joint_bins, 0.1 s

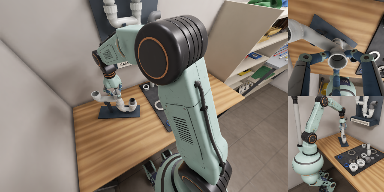R joints -16 21 90 -3 60 129, 486 137 224, 0 0 -100, -38 -93 0, 41, tips 0 -25 144, 26 18 145, -25 16 145. Torso joints 246. Base. Camera 38 173 709, 56 -29 -77, -47 -88 0

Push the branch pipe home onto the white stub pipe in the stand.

128 129 128 128 127 128 47 128 128 128 128 128 128 128 128 128 128 128 128 128
